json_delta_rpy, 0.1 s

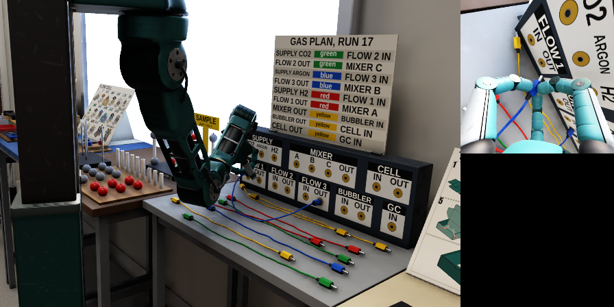R 444 398 85, 57 35 -75, 75 -59 29, 12, tips 0 -18 136, 8 5 134, -13 8 136. Base. Camera -50 -882 456, 31 93 -22, 95 -31 3

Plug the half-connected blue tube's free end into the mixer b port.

{"arm": {"position": {"x": 4.3, "y": -19.1, "z": 9.4}, "rotation": {"roll": 1.1, "pitch": -0.2, "yaw": -1.5}, "grip": 0.00, "thumb": {"thumb_x": 0.0, "thumb_y": 1.0, "thumb_z": -1.0}, "middle": {"middle_x": 1.0, "middle_y": -0.5, "middle_z": -1.0}}}
